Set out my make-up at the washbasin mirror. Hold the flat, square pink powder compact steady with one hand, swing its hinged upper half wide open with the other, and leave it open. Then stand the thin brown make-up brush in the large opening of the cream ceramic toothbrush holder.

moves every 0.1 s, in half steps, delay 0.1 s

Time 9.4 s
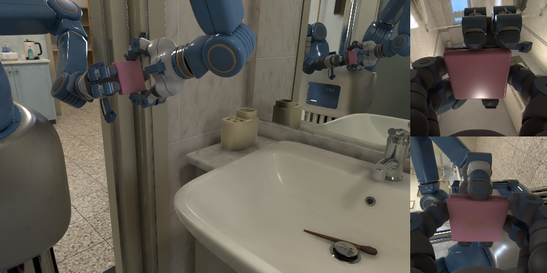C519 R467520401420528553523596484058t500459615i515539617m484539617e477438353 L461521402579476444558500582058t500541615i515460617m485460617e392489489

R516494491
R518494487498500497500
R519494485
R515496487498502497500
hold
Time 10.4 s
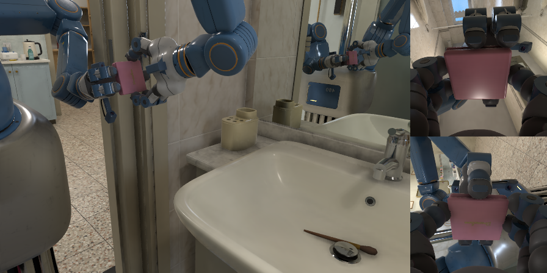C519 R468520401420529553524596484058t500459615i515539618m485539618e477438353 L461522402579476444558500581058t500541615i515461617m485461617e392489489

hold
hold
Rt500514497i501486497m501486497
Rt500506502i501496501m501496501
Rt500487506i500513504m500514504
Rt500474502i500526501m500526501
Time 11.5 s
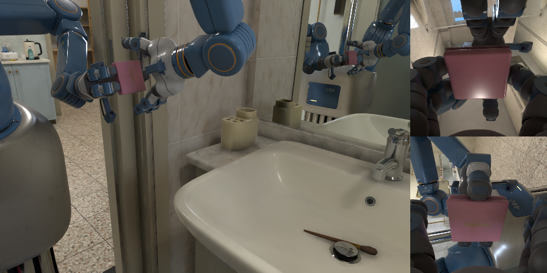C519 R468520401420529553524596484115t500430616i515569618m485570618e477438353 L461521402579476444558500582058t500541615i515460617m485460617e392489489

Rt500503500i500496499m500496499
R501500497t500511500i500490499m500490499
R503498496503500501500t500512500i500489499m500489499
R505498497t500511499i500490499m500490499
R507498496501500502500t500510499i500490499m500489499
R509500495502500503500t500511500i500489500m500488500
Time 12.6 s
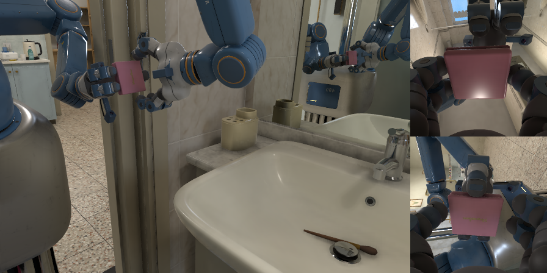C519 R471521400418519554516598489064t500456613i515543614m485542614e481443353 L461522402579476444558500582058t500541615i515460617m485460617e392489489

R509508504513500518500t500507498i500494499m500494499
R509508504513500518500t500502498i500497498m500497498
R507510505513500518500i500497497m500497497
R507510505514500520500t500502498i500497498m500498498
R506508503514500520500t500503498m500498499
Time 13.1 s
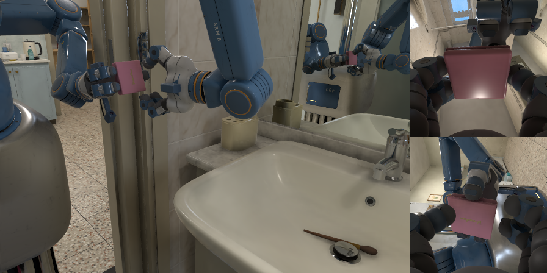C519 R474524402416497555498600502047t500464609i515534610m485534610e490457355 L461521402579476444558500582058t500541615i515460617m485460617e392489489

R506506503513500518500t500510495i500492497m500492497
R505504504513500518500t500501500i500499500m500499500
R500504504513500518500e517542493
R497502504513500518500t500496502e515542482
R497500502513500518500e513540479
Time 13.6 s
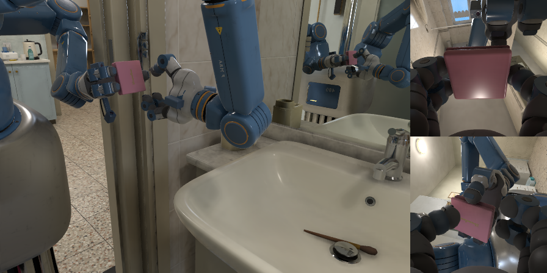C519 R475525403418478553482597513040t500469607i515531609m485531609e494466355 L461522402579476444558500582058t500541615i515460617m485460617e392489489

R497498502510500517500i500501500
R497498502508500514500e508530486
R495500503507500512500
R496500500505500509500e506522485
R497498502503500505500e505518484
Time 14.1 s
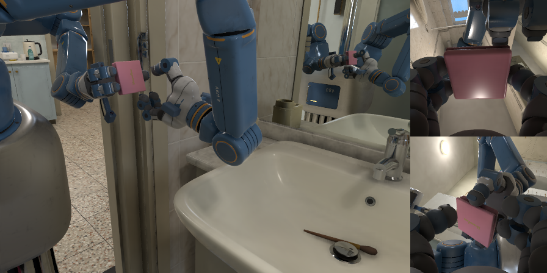C519 R474525404423460550467592522043t500466608i515532610m485532610e497477350 L461521402579476444558500582058t500541615i515460617m485460617e392489489

R498498501504500503500
hold
R499500498500500500500
hold
hold
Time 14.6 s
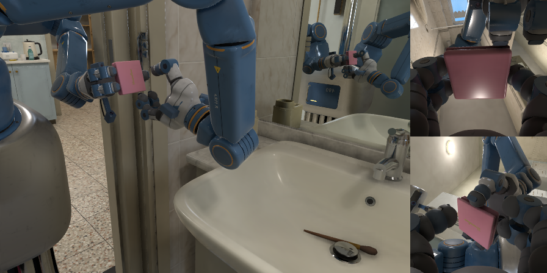C519 R474525404424458549466591524044t500466608i515532610m485532610e497478349 L461522402579476444558500582058t500541615i515460617m485460617e392489489

hold
R498494501
R497488502e498496485
R497488502e498496480
R499492498e499500482
R502492499
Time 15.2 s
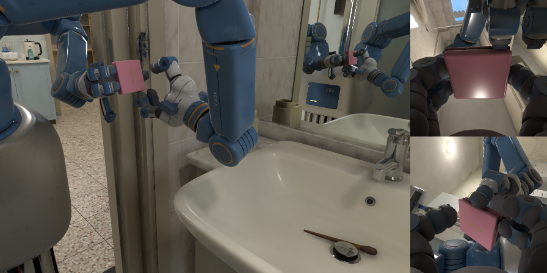C519 R474524404424458549466591524044t500466608i515532610m485533610e497477347 L461521402579476444558500582058t500541615i515461617m485460617e392489489

R505494497
R507494496
R506496494m500496499e499502487
R506496494e500506479
R504496495m500494498e499504482
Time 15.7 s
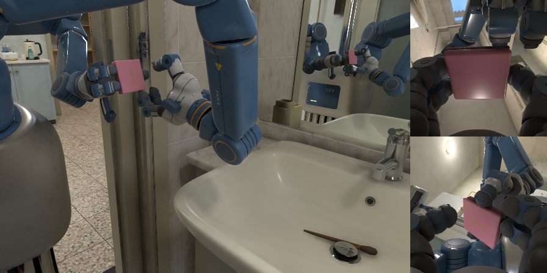C519 R475523403424458549466591524045t500466608i515532610m485536610e497478343 L461521402579476444558499582058t500541615i515461617m485460617e392489489

Rm500494498e500502491
R502498499m500493497
Rm500492497
hold
Rm500491497
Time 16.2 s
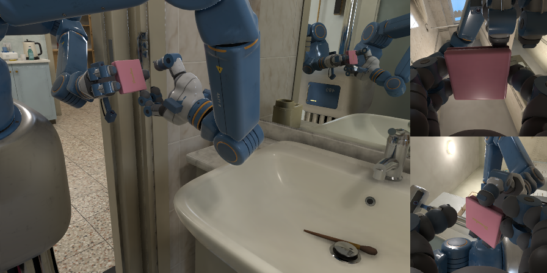C519 R476522403424458549466591524045t500466608i515532610m485536611e497478342 L461521402579475444558499582058t500541615i515460617m485460617e392489489

R500498500m500491496
R498496501m500490496
R495494503
R493492504m500490496
R493490504m500490496
R492490502m500490496
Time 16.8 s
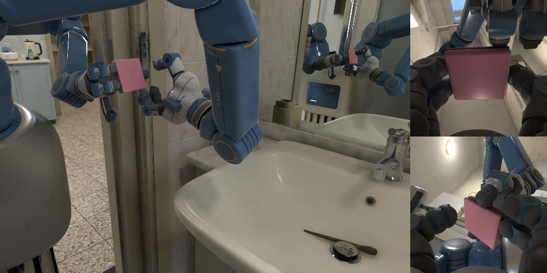C519 R475522403424459550466591524045t500466608i515532610m485534609e497477342 L461521402579475444558499582058t500541615i515460617m484460617e392489489

R493490499503508501500
R496492497504518500500m500490497
R497492495504522500500m500489497
R497492495504524500500
R495494496504524500500
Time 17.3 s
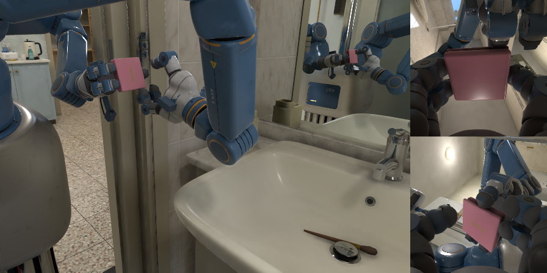C519 R475521402430459558471591530044t500466608i515532610m485532607e495475337 L461520402579475444558499582058t500541615i514460617m483461617e392489489

R495494496504522500500m500491499
R495494498504514500500m500492500
Li503516496m503516496
Rm500494501
hold
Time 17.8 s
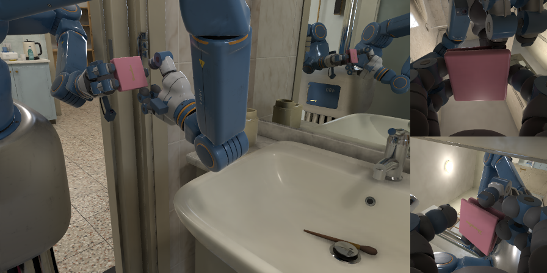C519 R474521401437458565477591536043t500466608i515532610m485530607e495475334 L461520402579474444558499582058t500541615i514460617m483461617e392489489

Rm500495501
hold
Rm500495501
hold
R497494499501502502500
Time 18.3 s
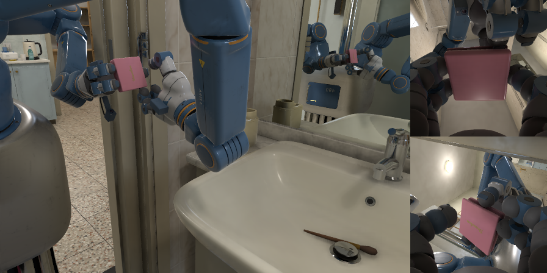C519 R474521401437458565478591536043t500466608i515532610m485532609e495475334 L461520402579474444558499582058t500541615i515460617m484460617e392489489

R499496498503508501500
R503500496m499495500
R504502495500500504500
R510504497497492504500
R511506499497486504500m500495499
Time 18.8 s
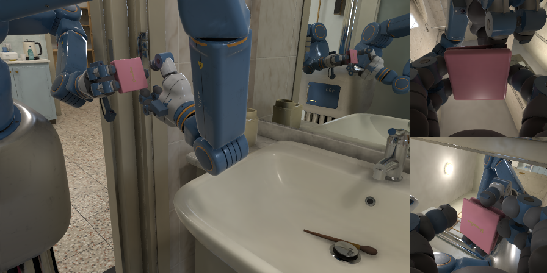C519 R476522400439458567478590537043t500466608i515532610m484532610e495476333 L461521402579475444558499582058t500541615i516460617m485460617e392489489

R512510498497482504500
R512516498495478503500m501497499
R509512495491482496500m501499499
R503500494486490487500m500503500
R498490492483494478500m500504500 Li499516496m499516496
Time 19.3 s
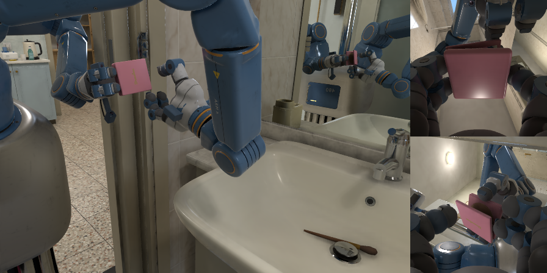C519 R479525399428462558473592527041t500466608i515532610m485528609e496476338 L461522402579476444558500582058t500541615i516461617m486460617e392489489

R493488492481496474500m500504500
R494488494481496474500m500503500
R496488493480496477500
R496488493480496477500
R496488493482496476500
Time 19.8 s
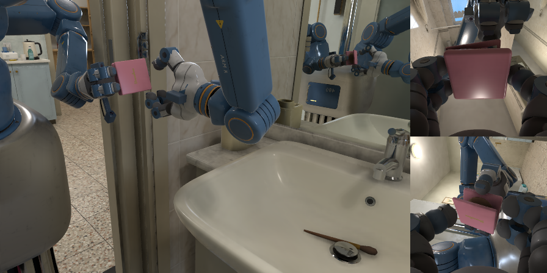C519 R478521398420490559494599509044t500466608i515532610m485532609e490460338 L461522402579476444558500582058t500541615i516461617m485460617e392489489

R496488493482496476500
R496488493482496476500
R496488493481496474500
R496488493479494475500
R497490495485496481500
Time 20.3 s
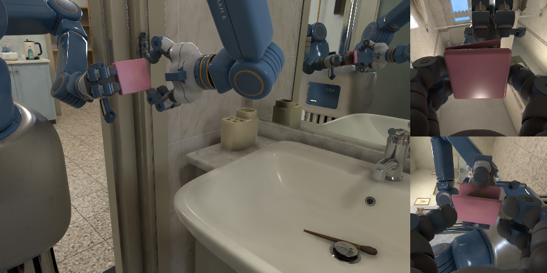C519 R477519396419516556515599493044t500466608i515532610m485532609e483448339 L461522402579476444558500582058t500541615i516461617m485460617e392489489

hold
hold
R500500500500500500500
hold
Rt500498501i500502501m500502501
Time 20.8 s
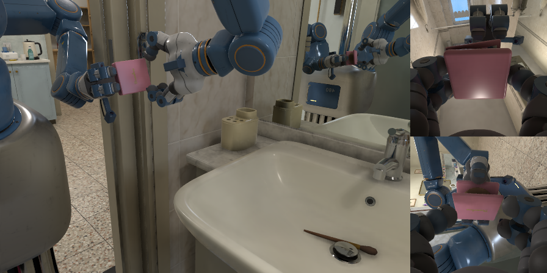C519 R477518395420527553523596486044t500466608i515532610m485532609e480443339 L461522402579476444558500582058t500541615i516461617m485460617e392489489

Rt500490508i500510507m500510507
Rt500477511i500524510m500524510
Rt500467507i500533507m500533507
Rt500471502i500530502m500530502
hold
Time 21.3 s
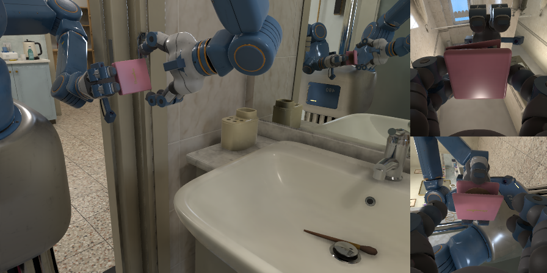C519 R477517395420527553523596486091t500443619i515556620m485556620e480443339 L461522402579476444558500582058t500541615i516461617m485460617e392489489

hold
Rt500496498
hold
Rt500503500i500495500m500495500
R497500499t500511500i500489500m500489500
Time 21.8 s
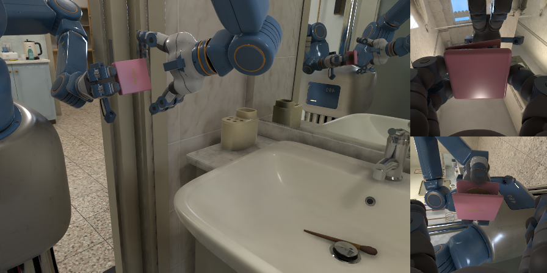C519 R477517395420527553523596486115t500429616i515570618m485570618e480443339 L461522402579476444558500582058t500541615i516461617m485460617e392489489

R494500501t500512500i500489500m500488500
R492500502499500498500t500511499i500490499m500490499
R490500503498500497500t500510499i500490499m500490499
R487502505t500511499i500490499m500490499
R484502504497502499500t500502500i500499500m500498500
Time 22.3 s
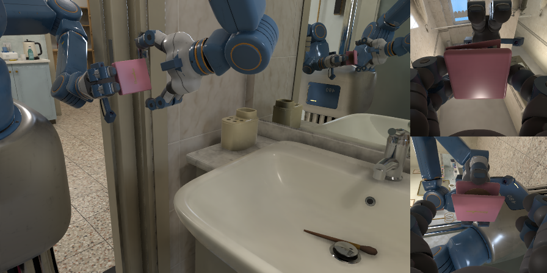C519 R475518396420528553524596486091t500442616i515556618m485556618e479442339 L461522402579476444558500582058t500541615i516461617m485460617e392489489

R487502505498502497500t500510500i500493500m500492500
R489502504498500497500t500503500i500496500m500497500
R489502504t500508500i500494500m500494500
R490502503t500501500i500499500m500499500
R492500502499502498500i500499500
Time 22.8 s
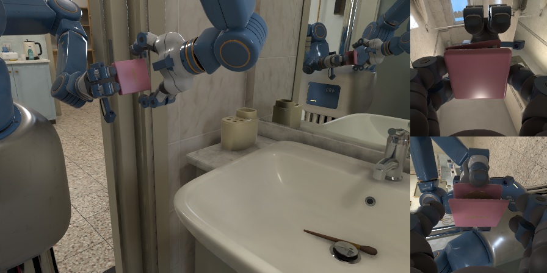C519 R472518397421531553526595484074t500451616i515548617m485548617e478440340 L461521402579476444558500582058t500541615i516461617m485460617e392489489

R495500503t500498500
R497500502500500500500
hold
hold
hold
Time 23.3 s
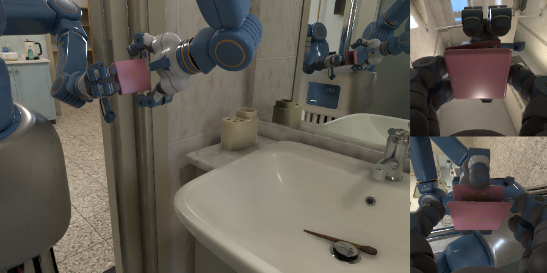C519 R470519398421531553526595483074t500451616i515548617m485547617e477440340 L461522402579476444558500582058t500541615i516461617m485460617e392489489

hold
Rt500506500i500494500m500494500
Rt500511500i500489500m500489500
Rt500512500i500488500m500488500
Rt500512500i500488500m500488500
Rt500503499i500497499m500498499
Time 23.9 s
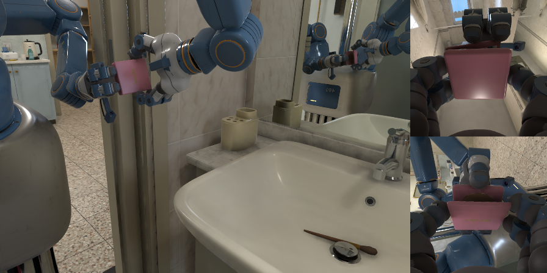C519 R471519398421531553526595483059t500459616i515541618m485539618e477440340 L461521402579476444558500582058t500541615i516461617m485460617e392489489

Rt500510497i500492498m500493498
Rt500518494i500486496m500488496
Ri500485496m500487497
R502498495496500497500t500520493i500482495m501484496
R507496487492502493500t500519494i500481495
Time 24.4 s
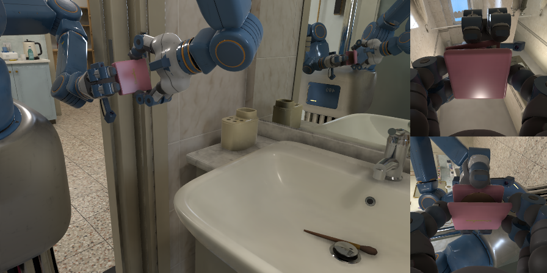C519 R471519398421532553527595482056t500461615i516541617m484538617e477439340 L461522402579476444558500582058t500541615i516461617m485460617e392489489

R508494477489504492500i499481495 Li498516496m499516496
R508492470487504493500m501489497
R507492464484504495500
R501494461483504498500m499488496
R495496462485504502500
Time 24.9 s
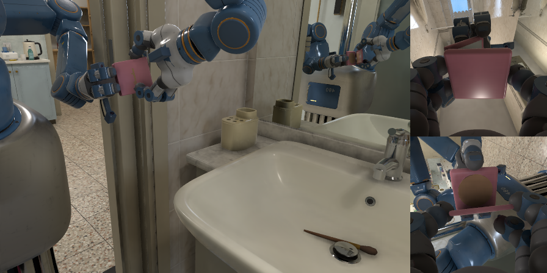C519 R472517390425542551529590469049t500462615i517542617m485526614e471434338 L461522402579476444558500582058t500541615i516461617m486460617e392489489

R490498462486504503500i497480495m500498500
R488500466489504504500
R484500472491504505500t500517495i498482496m500496500 Lt500481494i498516496m498520495
R486500478493502504500t500510498i500491499
R489500485495500503500t500502501i501498501m501498500
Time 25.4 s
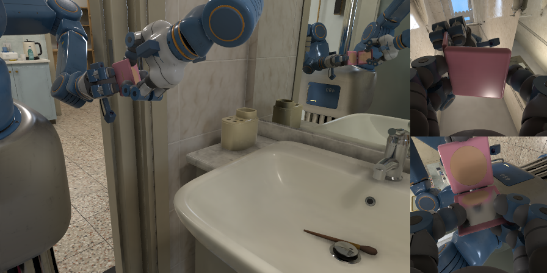C519 R469516382425543551524588460024t500477611i515523613m483524614e467431336 L461521402579476444558499581058t500539615i516460617m487458618e392489489

R492500491t500497502i500504502m503501501
R494500494498498501500t500495503i500506503m503503502
Rt500494503i500507503m503505502
Rt500494503i500506502
Rt500494502m502505501
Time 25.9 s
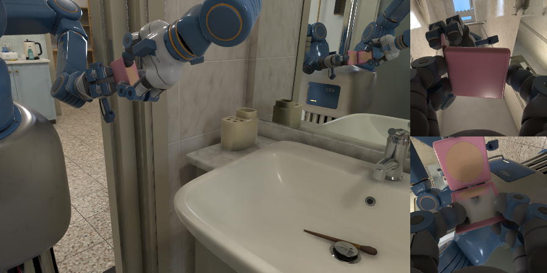C519 R469516381425544550522587457029t500475614i515526616m483526616e466431335 L460521401578475443559499581058t500539615i516459617m486458617e392489489

R496500500t500493502i500505501m502505501 Li498519495m498519495
R497500504t500488502i500510501m502511501
Rt500481502i500516501m502517501
R497498502t500481501i500517500m501517500
Rt500483500m501514500
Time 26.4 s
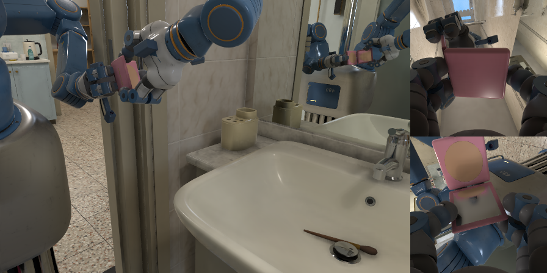C519 R469516382425544550523588457059t500459616i515540618m485540618e467431335 L461521402579475443558499581058t500539615i514459617m484459617e392489489

Rt500487499m500508500
R500500500t500493499m500504500
Rt500499500 Li501519495m500519495
Rt500502500
Rt500503500
hold
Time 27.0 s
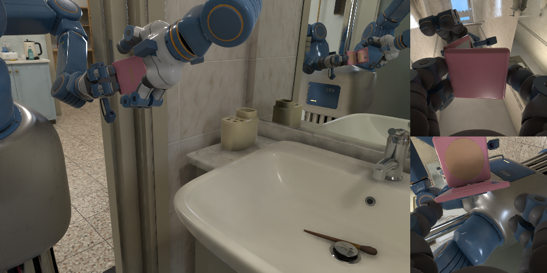C519 R469516382425544549523588458075t500450616i515547617m485548617e467431335 L461521402579476444558500582058t500539615i514459617m484459617e392489489

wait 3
R502498503502498499500
R505498509503496498500
R509498516506494494500
R511498519505492493500
R510498517503494494500
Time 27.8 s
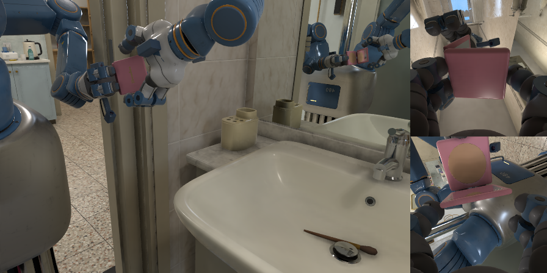C519 R470516384424544548527588461075t500451616i515548617m485548617e468432337 L461522402579476444558500582058t500539615i514459617m484459617e392489489

R506498510504496495500
R505498504
hold
hold
hold
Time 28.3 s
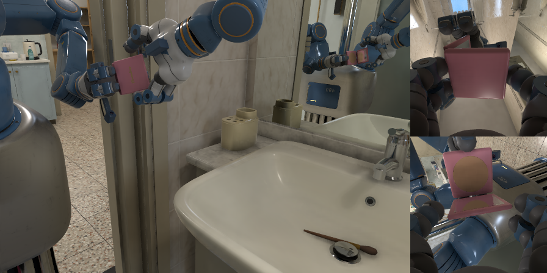C519 R472516386424545547531588464075t500451616i515548617m485548617e469432337 L461522402579476444558500582058t500539615i514459617m484459617e392489489

Rt500506500i500494500m500494500
Rt500512500i500489500m500489500
Rt500513500i500488500m500488500
Rt500512500i500488500m500488500
Rt500503499i500497499m500498499
Rt500510497i500490498m500495498
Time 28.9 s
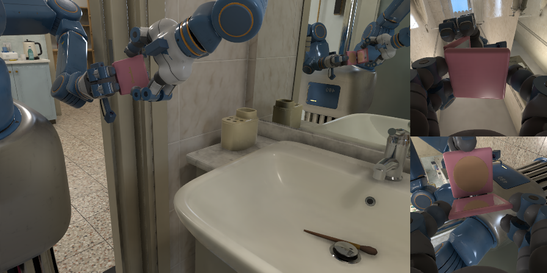C519 R472516386424545547530588464057t500459616i516542618m485536617e469432337 L461522402579476444558500582058t500540615i515459617m485459617e392489489

Rt500517495i499484496m500491497
Rt500517495m500490497
R498500497498500501500t500519494i499480495m500489497
R495500491497500502500i499478494m500492498
R493500483494502501500t500518494i498477494
R489498481494502501500
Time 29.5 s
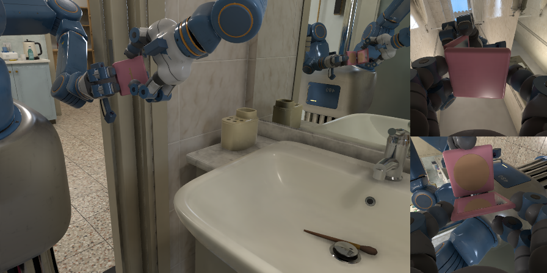C519 R471516385424545546529588462048t500463615i517542617m485524614e468431337 L461522402579476444558500582058t500540615i516460617m485459617e392489489

R488500484495502503500
R489500485496502505500
R491500489495502503500
R493500492
R495500496498500501500i495477494
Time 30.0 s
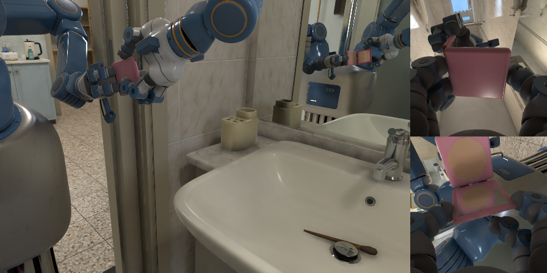C519 R469516382424545546525587458047t500463615i518542617m485522613e467430336 L461522402579476444558499582058t500540615i516460617m486459617e392489489

hold
Li500518495m497520495
R499500498
hold
Ri494476494 Lt500490498i500510498m498510498
L498500501t500501500i500501500m500501500
